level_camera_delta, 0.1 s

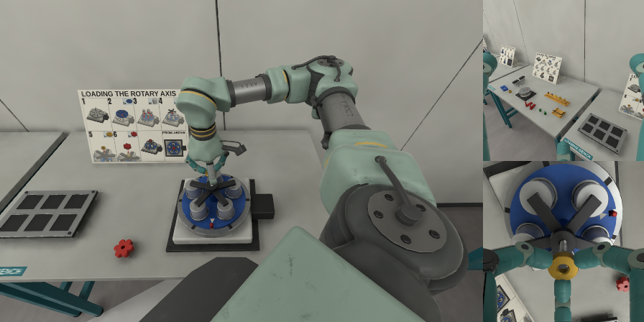R -87 467 398, 0 100 0, -70 0 -71, 25, tips 0 -21 132, 18 10 132, -18 9 131. L -555 39 -55, -64 7 76, 67 -43 61, 142, tips 0 82 147, 71 -41 147, -71 -41 147. Base. Head -46 46. Camera 673, 0 72 70, 100 0 0

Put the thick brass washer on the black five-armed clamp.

R500501500500500499485t500503498i493497496m505497496 L500500500500500500500 B500500500 E501500
